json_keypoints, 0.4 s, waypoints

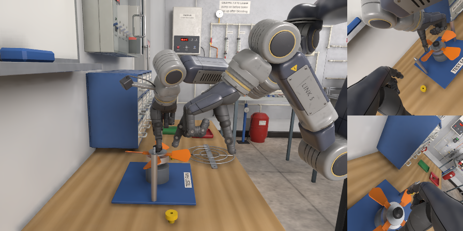R 575 5 145, 1 0 -100, 17 -99 0, 71, tips 15 -12 123, 15 105 124, 6 44 76, -10 40 66, -21 39 59. L 464 219 197, 0 0 -100, -97 26 0, 71, tips 15 12 123, 15 -105 124, 6 -43 75, -10 -40 66, -21 -39 59. Base. Camera 521 693 359, 1 -98 -21, -100 -1 2
{"right": {"points": [573.8, 5.4, 264.6, 566.8, 50.6, 144.6, 582.4, -39.6, 144.6], "thumb": [14.9, -11.8, 123.1], "index": [15.5, 105.4, 123.6], "middle": [6.3, 44.1, 75.7], "ring": [-10.0, 40.0, 65.8], "little": [-21.2, 39.2, 59.3]}, "left": {"points": [463.9, 218.9, 316.7, 419.8, 230.6, 196.7, 508.2, 207.1, 196.8], "thumb": [14.8, 12.1, 123.0], "index": [15.4, -105.4, 123.5], "middle": [5.9, -43.5, 74.6], "ring": [-9.7, -39.9, 66.2], "little": [-21.0, -39.1, 59.4]}, "base": [0.0, 0.0, 0.000]}

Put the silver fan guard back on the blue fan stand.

{"right": {"points": [571.9, 0.6, 270.3, 563.6, 43.4, 150.3, 581.5, -42.3, 150.4], "thumb": [14.9, -8.0, 123.6], "index": [14.9, 96.5, 124.5], "middle": [6.3, 43.4, 74.3], "ring": [-10.1, 40.7, 64.8], "little": [-21.6, 39.5, 59.2]}, "left": {"points": [462.7, 214.3, 314.4, 422.1, 225.0, 194.4, 503.6, 203.4, 194.5], "thumb": [14.8, 4.1, 124.0], "index": [14.4, -96.4, 124.5], "middle": [5.9, -43.4, 74.5], "ring": [-9.7, -39.8, 66.2], "little": [-21.6, -39.2, 59.4]}}
